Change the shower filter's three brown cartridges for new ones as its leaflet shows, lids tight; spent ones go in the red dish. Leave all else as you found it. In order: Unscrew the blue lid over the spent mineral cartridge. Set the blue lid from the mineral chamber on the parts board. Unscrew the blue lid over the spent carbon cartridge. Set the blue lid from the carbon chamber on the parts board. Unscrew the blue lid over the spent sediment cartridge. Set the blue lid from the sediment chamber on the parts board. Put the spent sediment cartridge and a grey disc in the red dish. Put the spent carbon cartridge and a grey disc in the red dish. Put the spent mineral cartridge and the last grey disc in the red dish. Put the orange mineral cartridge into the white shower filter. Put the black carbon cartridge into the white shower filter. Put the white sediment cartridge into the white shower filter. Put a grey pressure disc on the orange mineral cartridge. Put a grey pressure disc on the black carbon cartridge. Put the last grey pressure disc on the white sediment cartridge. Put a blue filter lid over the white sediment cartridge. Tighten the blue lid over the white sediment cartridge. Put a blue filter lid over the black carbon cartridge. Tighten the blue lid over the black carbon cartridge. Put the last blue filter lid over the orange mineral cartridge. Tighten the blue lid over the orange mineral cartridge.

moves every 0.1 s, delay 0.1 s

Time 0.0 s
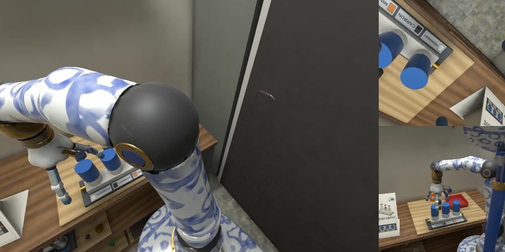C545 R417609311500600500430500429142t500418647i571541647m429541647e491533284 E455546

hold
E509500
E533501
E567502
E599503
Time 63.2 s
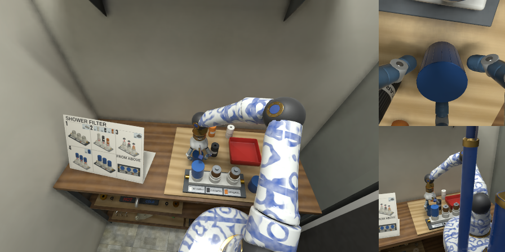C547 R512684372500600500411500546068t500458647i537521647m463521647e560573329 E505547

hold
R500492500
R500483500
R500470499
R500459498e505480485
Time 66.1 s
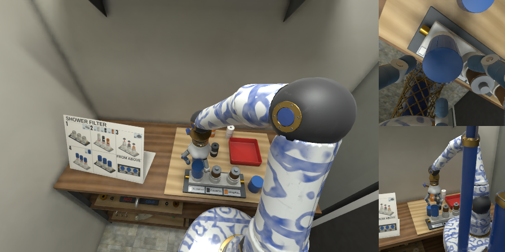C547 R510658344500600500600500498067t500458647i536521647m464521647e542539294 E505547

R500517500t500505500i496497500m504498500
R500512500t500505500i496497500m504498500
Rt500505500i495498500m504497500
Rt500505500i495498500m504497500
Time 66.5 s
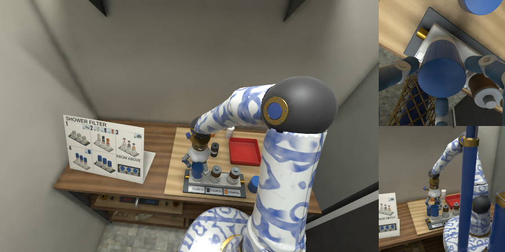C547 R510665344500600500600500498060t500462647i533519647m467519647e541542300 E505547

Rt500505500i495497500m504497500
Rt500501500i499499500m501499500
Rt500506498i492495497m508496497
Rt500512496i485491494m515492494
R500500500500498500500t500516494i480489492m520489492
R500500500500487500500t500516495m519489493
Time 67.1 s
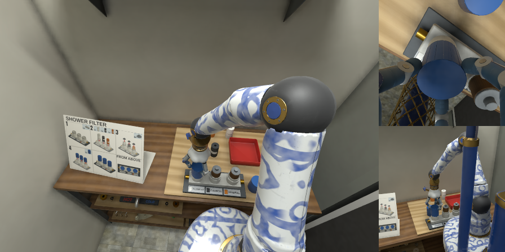C547 R510665344500600500600500499052t500466646i529517646m471517646e541542300 E505547

R500499500500475500500i481489492
R501499499500470500500i483486493m520491493
R500499499500469500500i486483493m522495493
R500499499500469500500i487482493m523497493e511503503
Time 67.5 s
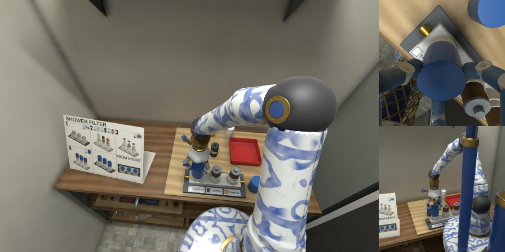C547 R510665344500600500596500528051t500467646i526521646m468512646e543543301 E505547

R500499499501471500500
R500499500501481500500
hold
Ri481486492m518492493
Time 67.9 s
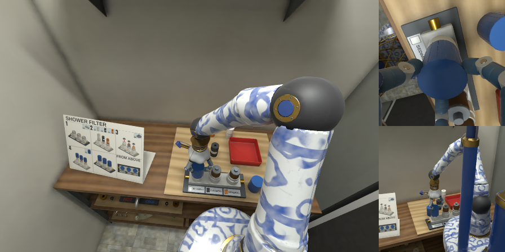C547 R511665344501600500578499563051t500467646i530517646m472516646e546543302 E505547

hold
R500499501500498500500i482486493m517493494
R500499501500486500500t500513496i484487494m516494495
R500499501500471500500t500512496i485487494m515495495
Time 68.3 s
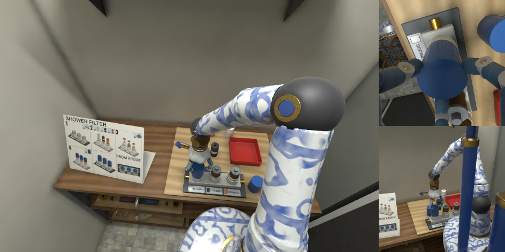C547 R511665344500600500576500565051t500467646i530517646m472516646e546543302 E505547

R500499501500458501500i485488494
R499499501500451501500m514496496e518507507
R499499501500448500500t500511497i486488495
R499499501500447500500
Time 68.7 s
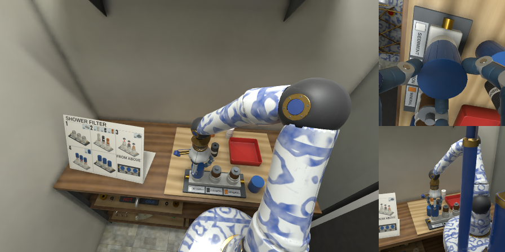C547 R511665344500600500529500596051t500466646i530517647m472516646e552545304 E504547

R499499501500448500500m513496496e519510508
R499499501500448501500
R499499500500447501500
R499499500500447500500e520513509
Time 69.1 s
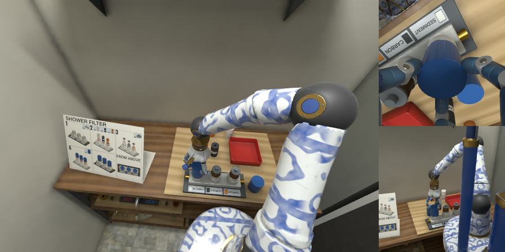C547 R511665345500600500451500587051t500466646i531517647m472516646e559549307 E505547

R499499500500448500500
R499499500500448501500
R498499500501448501500e519516509
R498499499501447500500
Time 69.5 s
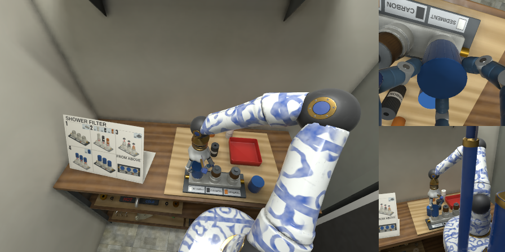C547 R511665345500600500401500516051t500466646i531516647m472516646e570557312 E505547

R499499499500447500500
R499499499500448500500i485490495m511496497e516519509
R499499499500448500500
R499499499500447500500
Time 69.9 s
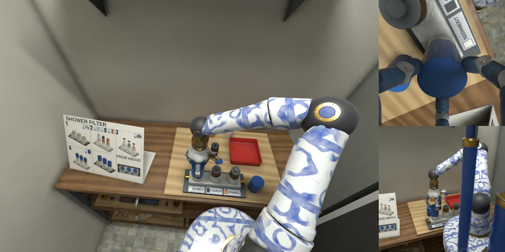C547 R510665345500600500414500449051t500466646i531516647m473517646e575563315 E504547

R499499499500447501500e513519507
R499499499501448501500
R500499499501455500500e509517506
R499499499500463500500t500508498i489492496m508496498
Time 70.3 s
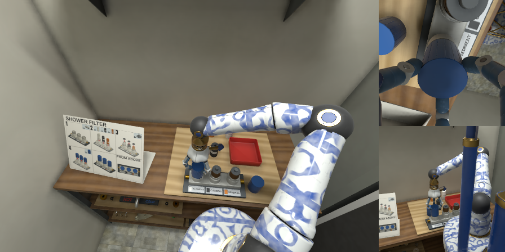C547 R510665345500600500477500403051t500466646i531517647m473517646e580571318 E505547

R499499500500474500500t500503499i496497499m503499499
R500499500500485500500t500499500i500501500m499500500
R500498500500494500500t500498500i501500500m499500500
R500497500500501500500t500498500i501500500m498501500
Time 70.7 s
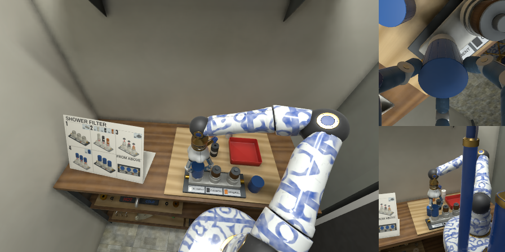C547 R510664345500600500518500402054t500466646i532518647m472517647e582575320 E505547

R501495500500515500500t500498500i502500500m498501500
R501493500500530500500t500495500i504502500m494503500
R501493500500544500500t500495500i504503499m494503500e494483491
R500494500500553500500t500496500i502502499e491481491
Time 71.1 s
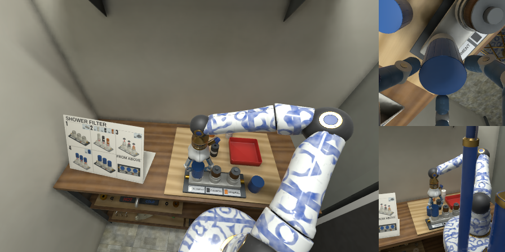C547 R510662345500600500496500400059t500462647i535519647m469519647e581572318 E505547

R500496500499557500500e488479490
R500499500499558500500e485478490
R500500500499557500500
R500499500500557500500m499500500e483480490
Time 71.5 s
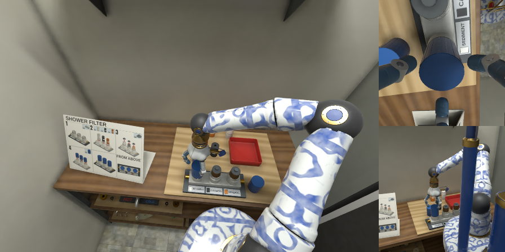C547 R510661345500600500423500436067t500459647i537521646m464521647e576563314 E505547

R500499500500558500500
R501500500499558500500
R500500500499557500500e480483490
R500499500500557500500
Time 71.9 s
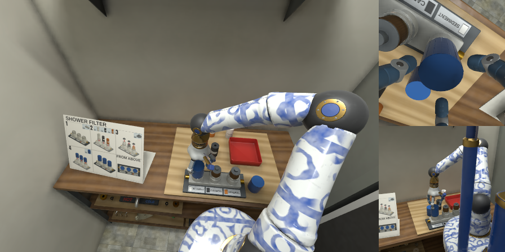C547 R510661345500600500402500518067t500459647i537521646m464521647e568554309 E505547

R500499500500557500500e480485490
R500500500499557500500
R500500501499557500500
R500500500500557500500e481490491
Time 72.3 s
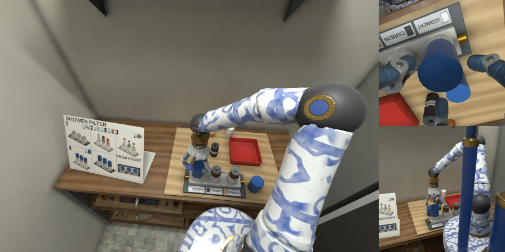C547 R510661345500600500451500587067t500459647i537521646m464521647e559547305 E505547

R501499499500558500500
R501499500500557500500
R500500500500557500500
R500501500500557500500e486496495
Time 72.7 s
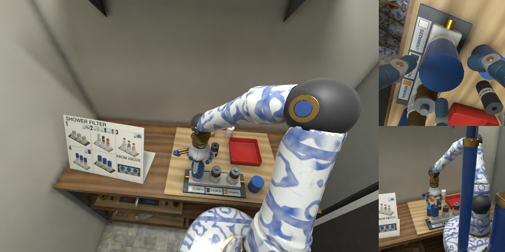C547 R510661345500600500546500589067t500459647i537521646m464521647e548542300 E505547

R500503500500557500500
R501506500499556500500t500503500i498499500m503499500
R500507500500548500500t500505500i496498500m504498500
R500507500500537499500t500505500i496498500m504498500
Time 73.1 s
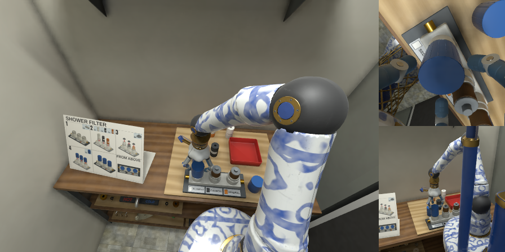C547 R510663345500600500597500524065t500460647i536520646m465520647e542542299 E505547

R500504500500521499500t500505500i496498500m504497500
R500501500t500505500i496498500m504497500
Rt500505500i496498500m501499500
Rt500500499i496498500
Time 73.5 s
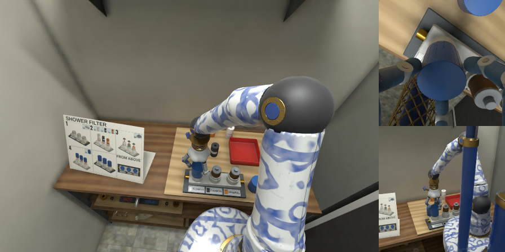C547 R510664345500600500600500498056t500465647i532518646m468518647e540542299 E505547

R500500500500497500500t500499500i499500500
R500500500500485500500t500505499i495497499m507496499
R500500499500470500500t500511498i491494497m512493497e511502504
R500500499500456500500t500514496i487491495m516492495
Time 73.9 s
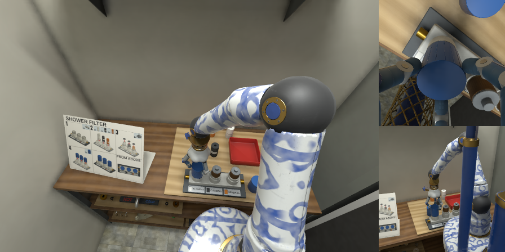C547 R510664345500600500600500508055t500465647i530518647m468518647e541542300 E505547

R500499500500448501500i487491495
R499499500500444501500
R499499499500443500500
R500499499500444500500t500511497m514491495e519507507
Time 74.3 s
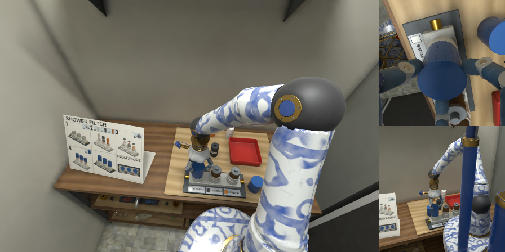C547 R510665344500600500568500573052t500467646i529518646m470518647e547544302 E504547

R500499499500444500500
R500499499500443501500
R500499499500443501500
R500499499500444500500e522512509
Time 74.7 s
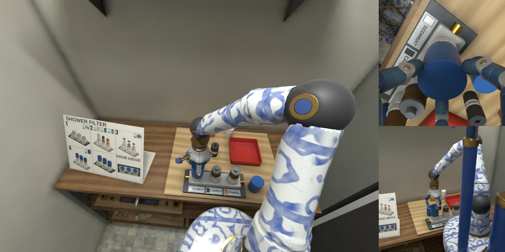C547 R510664344500600500489500599052t500467646i529518646m470518647e555547305 E505547

R500499499500444500500i488490496m515492495
R500499499500443500500
R500499499500444500500e521515509
R500499499500444500500
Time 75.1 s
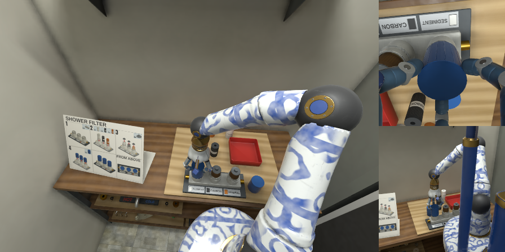C547 R511664344500600500417500556052t500467647i529518646m469518647e564552308 E505547

R500499499500444501500
R500499499500444501500e521520510
R500499499500443500500
R500499499500443500500
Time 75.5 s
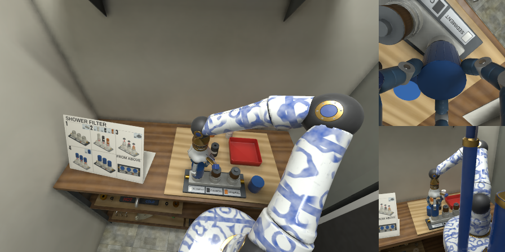C547 R511664344500600500403500474052t500467647i529517646m469517647e573560313 E505547

R500499499500443500500e516521509
R500499499501444500500
R500499499501445500500
R500499499500452500500e511519507
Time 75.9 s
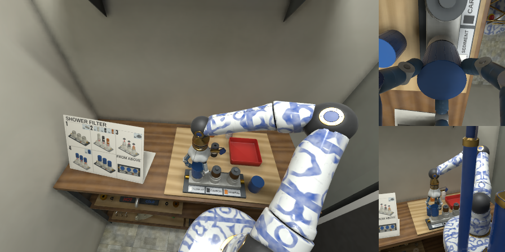C547 R511664344500600500457500410052t500467647i529517646m470517647e579569316 E505547

R500499500499462500500t500509498i491493497m511494497
R500499500500475500500t500503499i497498499m504498499
R500499499500485500500t500499500i500501500m499500500
R500498499t500499500i501501500m499501500
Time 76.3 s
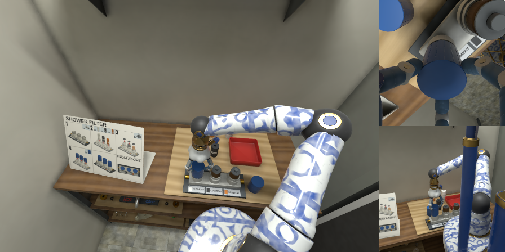C547 R511664345501600500514500401053t500466647i530517647m470518647e583575319 E505547

R500497499500501501500t500499500i501501500m498501500
R499495499500515500500t500498500i502501500m498502500
R499493499500530500500t500494500i505502500m495503500
R499493500500544500500t500493500i505503500e493484492
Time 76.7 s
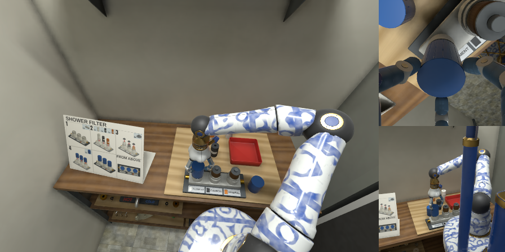C547 R511663344500600500510500400058t500463647i531518647m467518647e582574318 E505547

R500495500499553500500t500496500m497502500
R500497500499556500500
R500499500499557500500e485478490
R500499500500558500500
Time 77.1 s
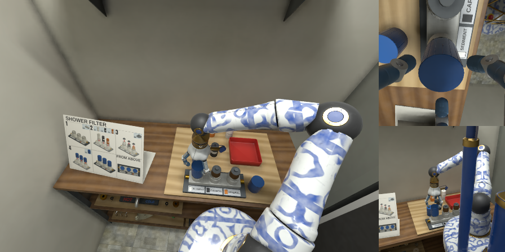C547 R510660344500600500439500420068t500458647i536521647m464521647e578565314 E505547

R501499500500558500500e483480490
R500500500499557500500
R500500500499557500500
R500499500500557500500e480483489
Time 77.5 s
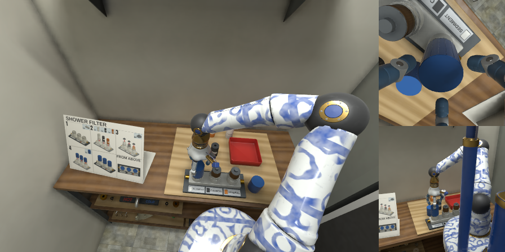C547 R510661344500600500400500496068t500458647i536521647m464521647e570556310 E504547

R500499500500557500500
R501500500499557500500
R500500500499558500500
R500499500500558500500e481489491
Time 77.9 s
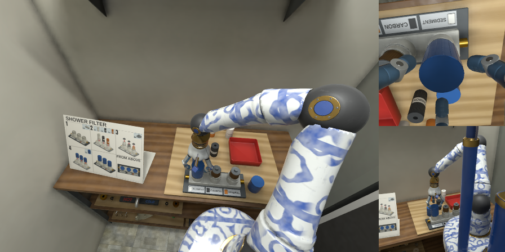C547 R510661344500600500433500574068t500458647i536521647m464521647e561548305 E505547

R500499500500557500500
R500500500500557500500
R500500500500557500500
R500500500500557500500e485494493
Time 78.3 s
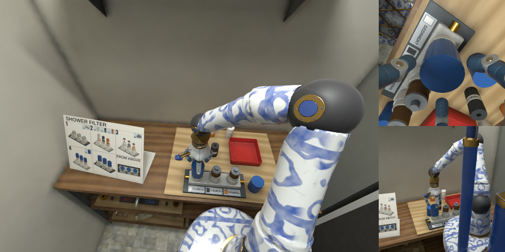C547 R510661344500600500515500599068t500458647i536521647m464521647e552544301 E505547

R501500500500557500500
R501503500500558500500
R500506500500556500500t500504500i498498500m503498500
R500507500500548500500t500506500i496497500m505497500
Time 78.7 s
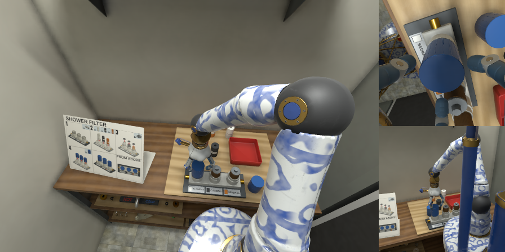C547 R511662344500600500591500542068t500458647i536521647m464521647e543541298 E505547

R500507500500537500500t500506500i496497500e493502503
R500504500500521500500t500506500i495498500m505497500
R500501500t500507500i495498500m505497500
Rt500502500i495498500m505497500
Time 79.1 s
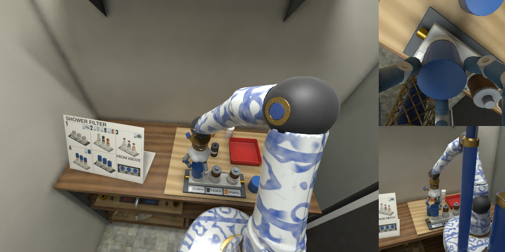C547 R511664344500600500600500499057t500464647i532518647m468518647e542542299 E505547

Rt500503499i499499500m501499499
R500500500500497500500t500507498i494496498m506496498
R500500500500485500500t500511496i489493496m511493496
R500500500500470500500t500514496i485491495m515491495
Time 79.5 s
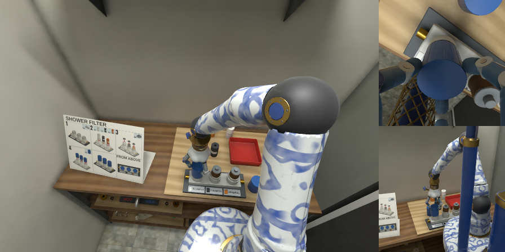C547 R510664344500600500600500503052t500466647i530518647m470517647e542542299 E505547

R501499500500457500500
R500499500500448500500m515492495
R500499500500444500500e517505506
R500499500500443500500t500512496i487490495
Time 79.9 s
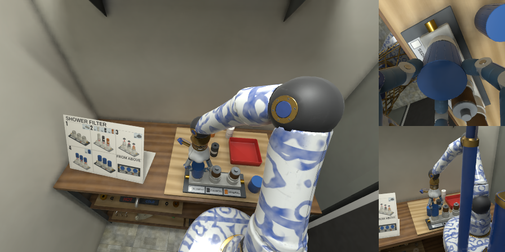C547 R510664344500600500576500565051t500467647i529518647m471517647e547543302 E505547

R500499500500443500500
R500499500501444501500e519507507
R500499500500444501500
R500499500500444500500
